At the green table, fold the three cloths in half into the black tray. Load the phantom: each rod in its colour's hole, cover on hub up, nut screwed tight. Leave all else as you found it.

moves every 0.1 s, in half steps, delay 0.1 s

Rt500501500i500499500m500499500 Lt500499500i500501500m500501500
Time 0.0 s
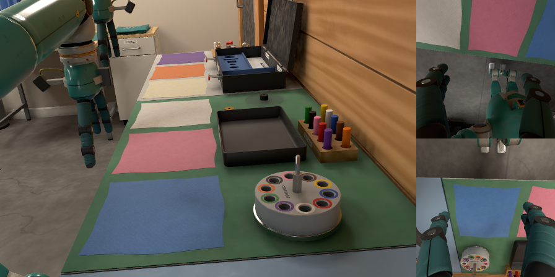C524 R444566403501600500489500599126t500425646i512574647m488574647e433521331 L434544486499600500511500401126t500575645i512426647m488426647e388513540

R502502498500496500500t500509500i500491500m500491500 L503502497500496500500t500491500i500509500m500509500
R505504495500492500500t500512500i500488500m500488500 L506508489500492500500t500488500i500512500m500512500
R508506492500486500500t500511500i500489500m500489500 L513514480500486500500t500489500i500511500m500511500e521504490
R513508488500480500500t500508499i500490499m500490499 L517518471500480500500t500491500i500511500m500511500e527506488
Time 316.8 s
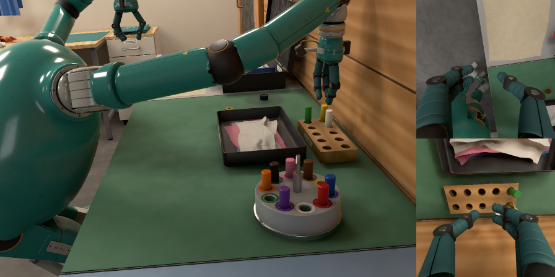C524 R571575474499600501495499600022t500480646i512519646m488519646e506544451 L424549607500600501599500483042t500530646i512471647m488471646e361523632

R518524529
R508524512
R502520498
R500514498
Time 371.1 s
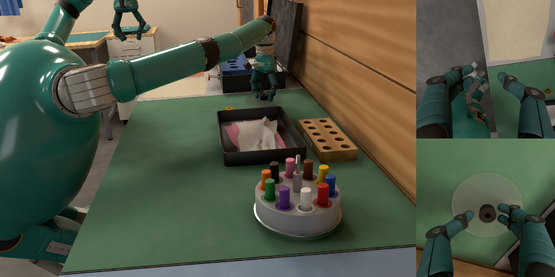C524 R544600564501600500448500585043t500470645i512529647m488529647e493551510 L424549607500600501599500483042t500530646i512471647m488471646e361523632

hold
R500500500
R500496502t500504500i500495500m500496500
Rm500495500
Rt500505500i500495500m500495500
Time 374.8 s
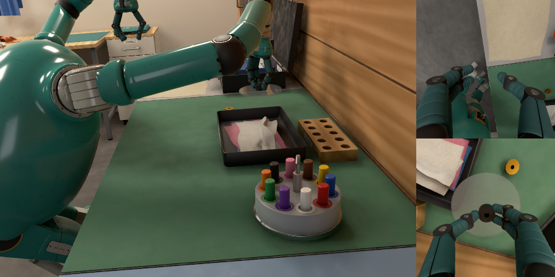C524 R536581530500600500453500588020t500481645i512518646m488518646e507544463 L424549607500600500599500483042t500530646i512471647m488471646e361523632

R497484413500506500500
R499484414500506500500
R497486413500506502500
R497486411498506502500
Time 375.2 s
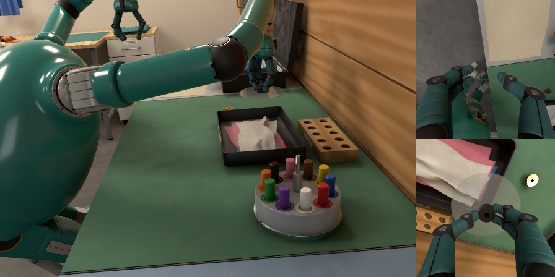C524 R535577511500600500457500591020t500481645i512518646m488518646e505543444 L424549607500600500599500483042t500530646i512471647m488471646e361523632

R499486412498506500500
R499484412500506500500
R497484411500506502500
R497486411500506502500
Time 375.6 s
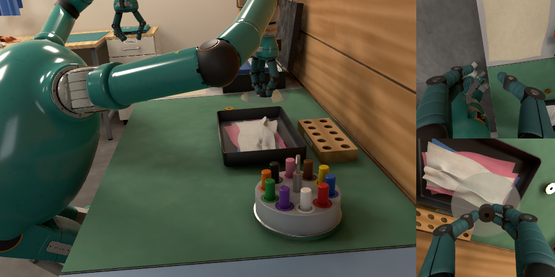C524 R534574491500600500462500592020t500481645i512518646m488518646e498540428 L424549607500600500599500483042t500530646i512471647m488471646e361523632

R499486412500506500500
R499486412500506500500
R497484413498506500500
R497484413498506500500
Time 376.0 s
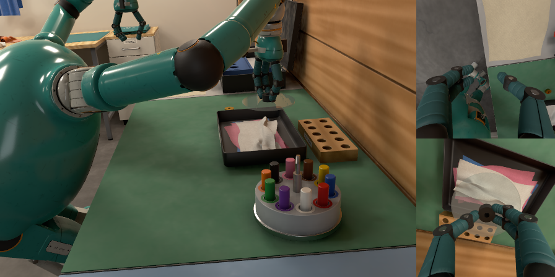C524 R534572474500600500466500594020t500481645i512518646m488518646e491538418 L424549607500600500599500483042t500530646i512471647m488471646e361523632

R499486412500506500500
R499486412500506500500
R499486412500506500500
R499486412498506500500e458494466
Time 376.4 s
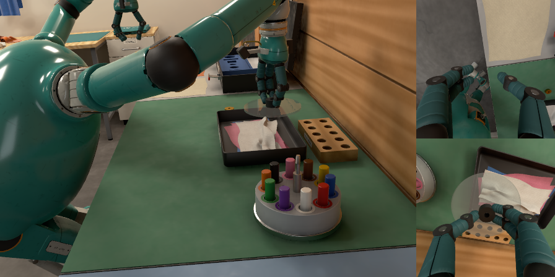C524 R533568452500600500470500596020t500481645i512518646m488518646e478533405 L424549607500600500599500483042t500530646i512471647m488471646e361523632

R499486414498506500500
R500490418500506500500
R501494422
R501494431498504500500
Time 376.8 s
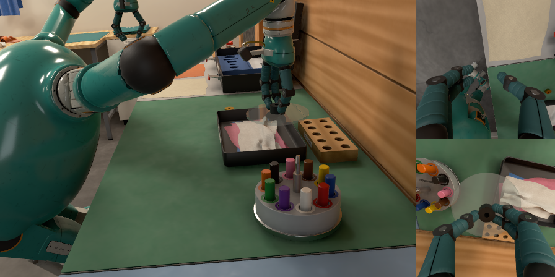C524 R532566433500600500475500597020t500481645i512518646m488518646e470532399 L424549607500600500599500483042t500530646i512471647m488471646e361523632

R502496437
R501498439500502500500
R504500437500502500500
R504500437
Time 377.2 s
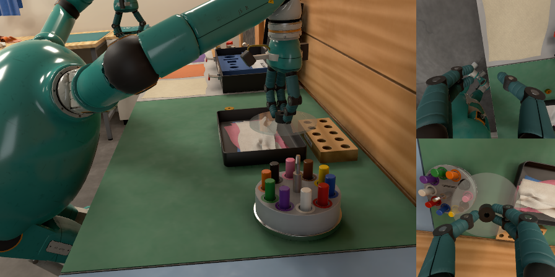C524 R533566418500600500477500597020t500481645i512518646m488518646e466531397 L424549607500600501599500483042t500530646i512471647m488471646e361523632

R504498437498502500500
R503498439498504500500
R503500439
R502500443500502498500
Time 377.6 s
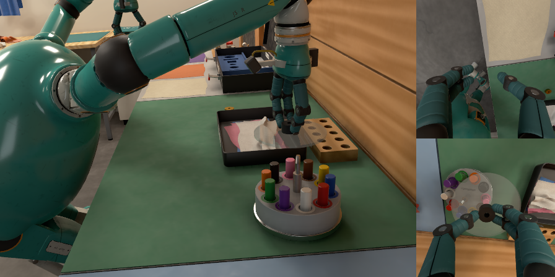C524 R533565404500600500479500598020t500481645i512518646m488518646e464530396 L424549607500600501599500483042t500530646i512471647m488471646e361523632

R501500449
R500498461500502500500
R502498474
R503500486
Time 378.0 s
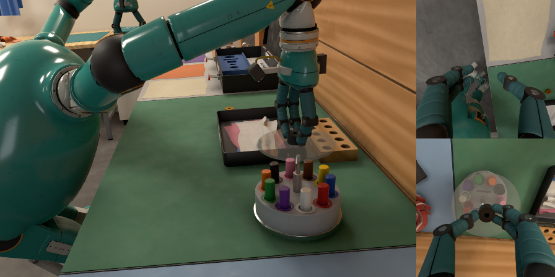C524 R533565394500600500480500598020t500481645i512518646m488518646e463530396 L424549607500600501599500483042t500530646i512471647m488471646e361523632

hold
hold
hold
R500500500
R500502498
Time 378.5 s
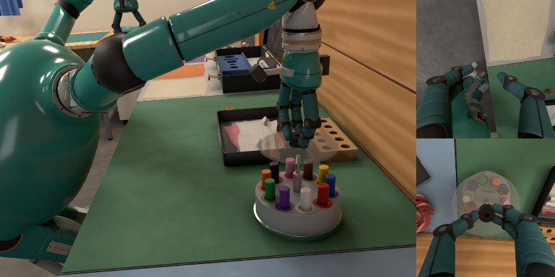C524 R534566393500600500480500598020t500481645i512518646m488518646e463530396 L424549607500600501599500483042t500530646i512471647m488471646e361523632

R500504498
R500506498
R500506498
R500506500
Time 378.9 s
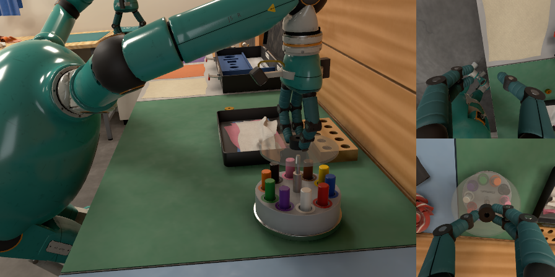C524 R534567393500600500480500598020t500481645i512518646m488518646e463530396 L424549607500600501599500483042t500530646i512471647m488471646e361523632

R500506500
R500506500e503510497
R500506500e503510497
R502506500e498502500
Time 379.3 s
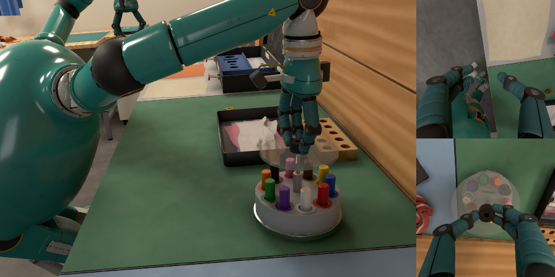C524 R534568393500600500480500598020t500481645i512518646m488518646e463532395 L424549607500600501599500483042t500530646i512471647m488471646e361523632

R500506500
R500506502
R500506500
R500506500
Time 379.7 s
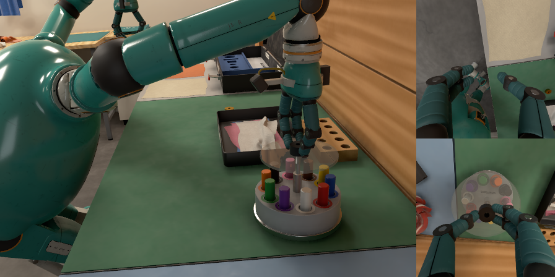C524 R534570393500600500480500598020t500481645i512518646m488518646e463532395 L424549607500600501599500483042t500530646i512471647m488471646e361523632

R500506500
R500500500
hold
hold
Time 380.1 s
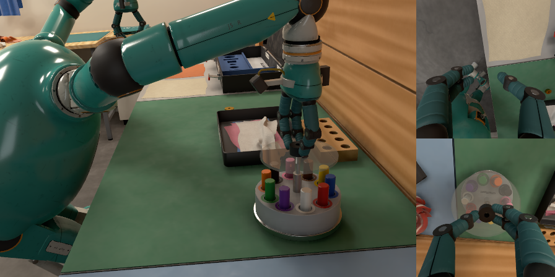C524 R534570393500600500480500598020t500481645i512518646m488518646e463532395 L424549607500600501599500483042t500530646i512471647m488471646e361523632

hold
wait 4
Ri500489497m500488495
hold
hold
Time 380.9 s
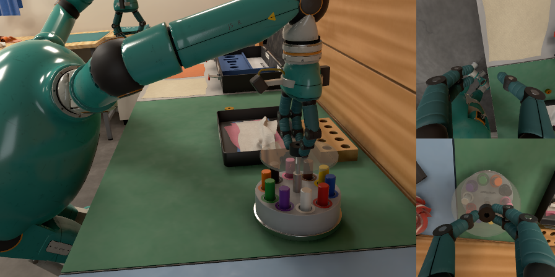C524 R534570393500600500480500598020t500481645i512518646m488518646e463532395 L424549607500600501599500483042t500530646i512471647m488471646e361523632

R500502502
hold
hold
hold
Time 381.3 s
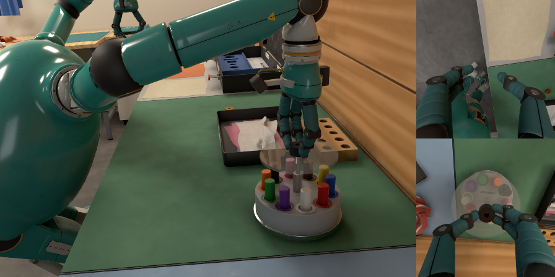C524 R534570393500600500480500598020t500481645i512518646m488518646e462532395 L424549607500600501599500483042t500530646i512471647m488471646e361523632

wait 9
R500500502
R500502502
hold
hold
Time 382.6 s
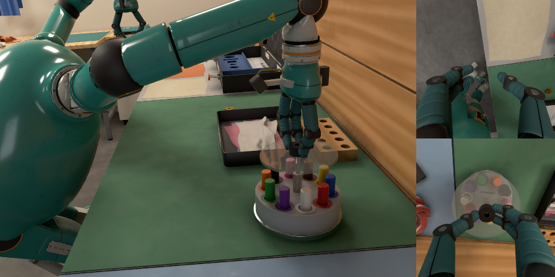C524 R534570393500600500480500598020t500481645i512518647m488518646e462532395 L424549607500600501599500483042t500530646i512471647m488471646e361523632

R500500502
hold
hold
R500502500
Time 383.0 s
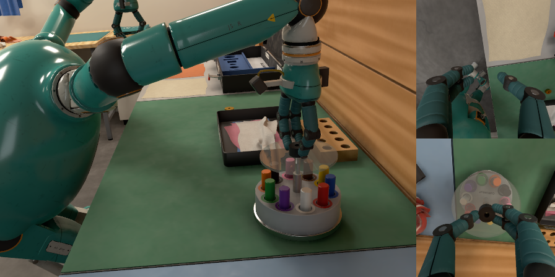C524 R534570394500600500480500598020t500481645i512518647m488518646e462532395 L424549607500600501599500483042t500530646i512471647m488471646e361523632

hold
R500502500
R500502500
hold
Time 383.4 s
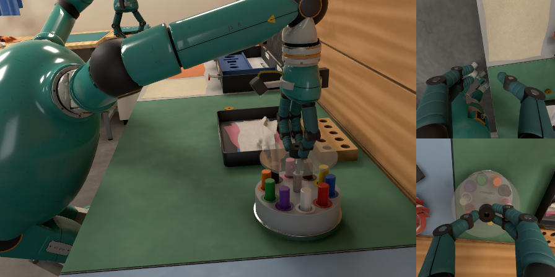C524 R534571394500600500480500598020t500481645i512518647m488518646e462532395 L424549607500600501599500483042t500530646i512471647m488471646e361523632

R500502500
hold
hold
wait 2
R500502500
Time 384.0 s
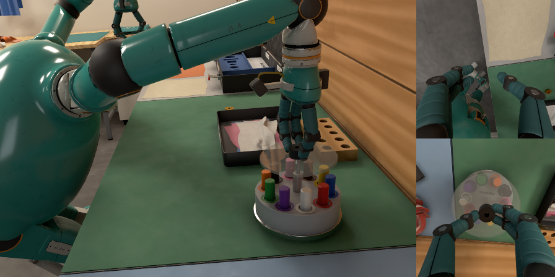C524 R534571394500600500480500598020t500481645i512518647m488518646e462532395 L424549607500600501599500483042t500530646i512471647m488471646e361523632

R500506500
R500506500
R500506500
R500506500i500488496m500489496
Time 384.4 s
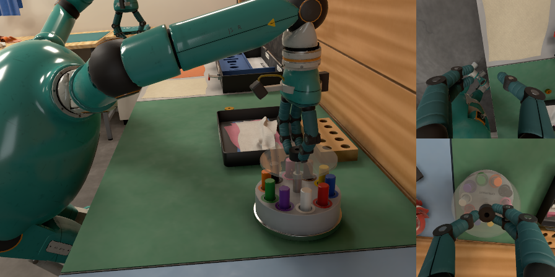C524 R534573394500600500480500598020t500481645i512518647m488518646e462532395 L424549607500600501599500483042t500530646i512471647m488471646e361523632

R498506500
R498506500
R500506500
R500506500
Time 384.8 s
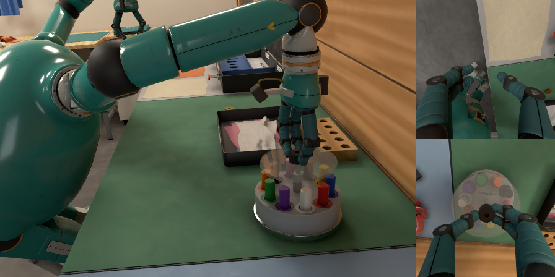C524 R534574393500600500480500598020t500481645i512518647m488518646e461532394 L424549607500600501599500483042t500530646i512471647m488471646e361523632

R500506502
R500506500
R498506500
R498506500
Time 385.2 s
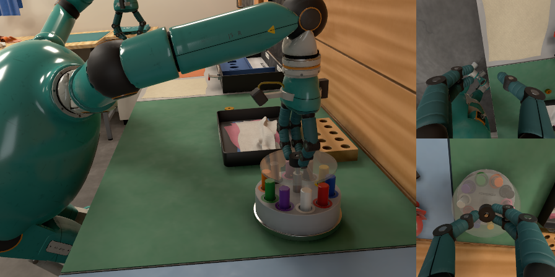C524 R534576394500600500480500598020t500481645i512518647m488518646e461532394 L424549607500600501599500483042t500530646i512471647m488471646e361523632

R500506500
R500506500
R500506500
R498506500
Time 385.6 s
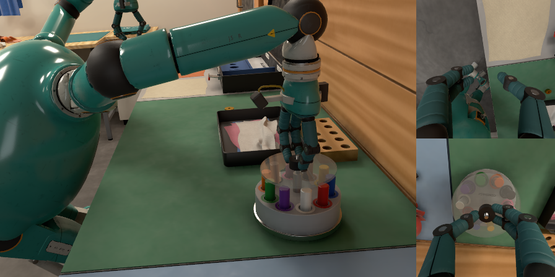C524 R534577394500600500480500598020t500481645i512518647m488518646e461532394 L424549607500600501599500483042t500530646i512471647m488471646e361523632

R498506500
R500506500
R500506502
R500506502
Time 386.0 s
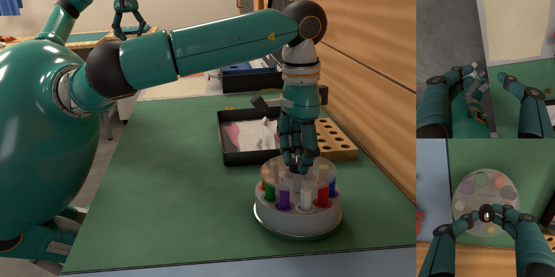C524 R534579394500600500480500598020t500481645i512518647m488518646e461532394 L424549607500600501599500483042t500530646i512471647m488471646e361523632

R498506500
R500500500
hold
hold
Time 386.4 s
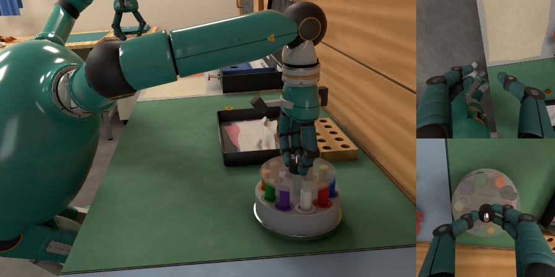C524 R534579394500600500480500598020t500481645i512518646m488518646e461532394 L424549607500600501599500483042t500530646i512471647m488471646e361523632

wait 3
Rt500513495i500490497m500491497
Rt500506498i500496499m500496499
Rt500499500i500501500m500501500
Rt500498500i500502500m500502500
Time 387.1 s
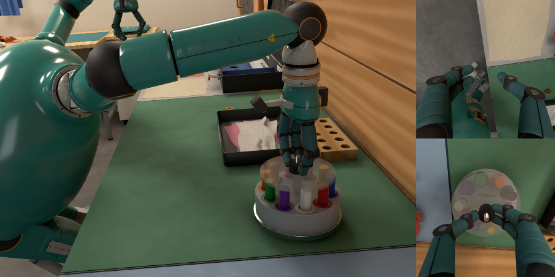C524 R534579394500600500480500598021t500480645i512518647m488518646e461532394 L424549607500600501599500483042t500530646i512471647m488471646e361523632

Rt500497500i500503500m500503500
Rt500497500i500504500m500504500
Rt500492500i500508500m500508500
Rt500494500
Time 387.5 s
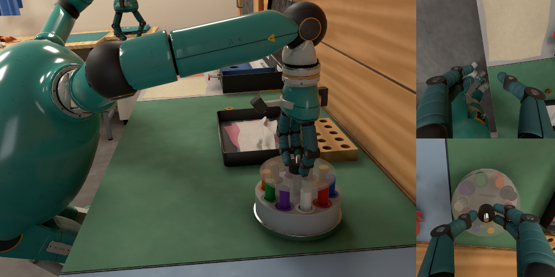C524 R534579394500600500480500598030t500476645i512523647m488523646e461532394 L424549607500600501599500483042t500530646i512471647m488471646e361523632

hold
Rt500498500
hold
hold
R500494500
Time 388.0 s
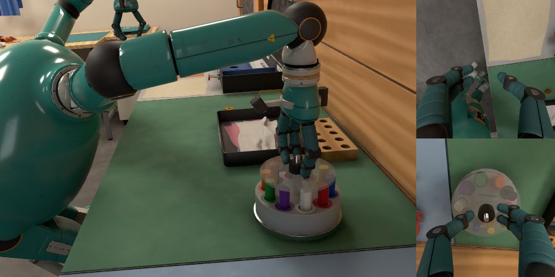C524 R534579394500600500480500598040t500471645i512528647m488528646e461532394 L424549607500600501599500483042t500530646i512471647m488471646e361523632

R498488500
R500482500
R500478500
R500474500
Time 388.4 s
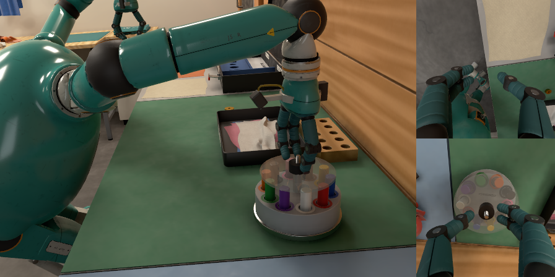C524 R534575394500600500480500598040t500471645i512528647m488528646e461532394 L424549607500600501599500483042t500530646i512471647m488471646e361523632

R500470502t500495500i500504500m500505500
R498470510500498500500i500505500
R496476520500496500500
R493486539500490500500
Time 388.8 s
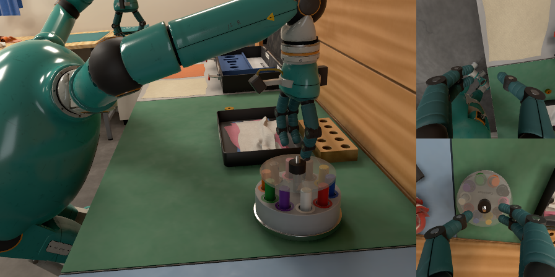C524 R533569396500600500478500598048t500467645i512532647m488532646e462531395 L424549607500600501599500483042t500530646i512471647m488471646e361523632

R491496558500486500500
R490500565500484500500
R489500567500482500500
R488502571502482500500
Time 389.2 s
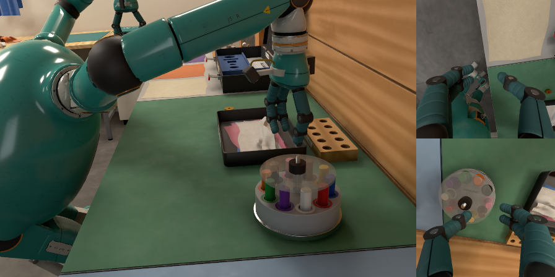C524 R531568409500600499467501594050t500466645i512533647m488533646e462531395 L424549607500600501599500483042t500530646i512471647m488471646e361523632

R488504575502482500500
R485508585500480500500
R483510595500476500500
R482514599502474500500
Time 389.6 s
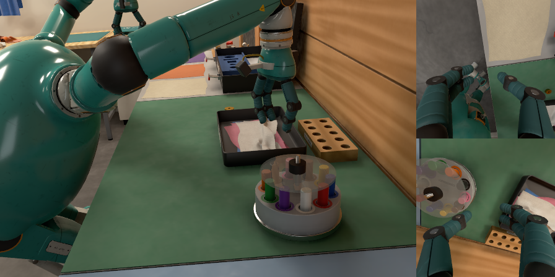C524 R529570425501600499454501589050t500466645i512533647m488533646e463531396 L424549607500600501599500483042t500530646i512471647m488471646e361523632

R485514597502476500500
R485514597500476502500
R482512599500476502500
R482514599502476500500
